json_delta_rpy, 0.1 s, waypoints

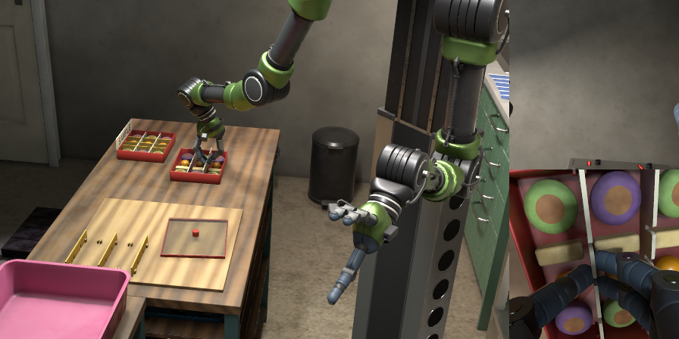R 110 -681 48, 6 -8 -99, 74 -67 10, 0, tips 0 -8 145, 12 7 146, -12 8 146. L 531 383 423, 94 34 0, 0 0 -100, 126, tips 0 75 145, 12 -74 147, -12 -74 147. Base. Camera 1175 1027 1023, -53 -72 -45, -81 58 3

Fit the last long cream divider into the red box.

{"right": {"position": {"x": 0.0, "y": -0.1, "z": -3.6}, "rotation": {"roll": 0.7, "pitch": -0.2, "yaw": 0.5}, "thumb": {"thumb_x": 0.0, "thumb_y": 9.0, "thumb_z": -3.8}, "index": {"index_x": 0.0, "index_y": -7.4, "index_z": -2.9}, "middle": {"middle_x": 0.0, "middle_y": -8.8, "middle_z": -3.8}}, "left": {"position": {"x": 0.1, "y": 0.9, "z": -0.4}, "rotation": {"roll": 0.2, "pitch": 0.4, "yaw": -0.2}, "index": {"index_x": 0.0, "index_y": -0.1, "index_z": 0.0}, "middle": {"middle_x": 0.0, "middle_y": -0.1, "middle_z": 0.0}}, "base": {"forward": 0.1, "left": -0.1, "turn_left": 0.0}}
